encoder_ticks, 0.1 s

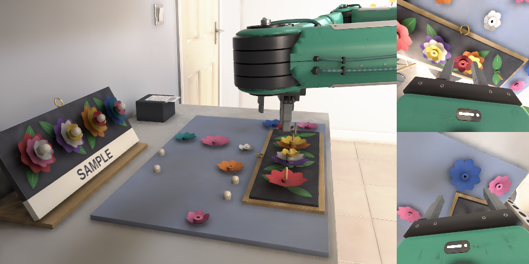R joints 88 59 -96 118 -95 83 -59, 501 -275 85, 0 1 -100, -87 -49 -1, 92. L joints 87 16 -92 111 87 -89 107, 454 -27 112, 0 1 -100, 21 -98 -1, 41. Torso joints 590. Base. Camera 390 943 418, 28 -90 -33, -96 -29 -2
3046,2718,954,3394,967,2992,1373,92,3040,2233,1007,3306,3036,1032,3260,41,590,0,0,2048

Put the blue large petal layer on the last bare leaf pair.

3022,2746,944,3374,945,2966,1373,92,3039,2191,998,3301,3031,1043,3314,37,592,0,0,2048
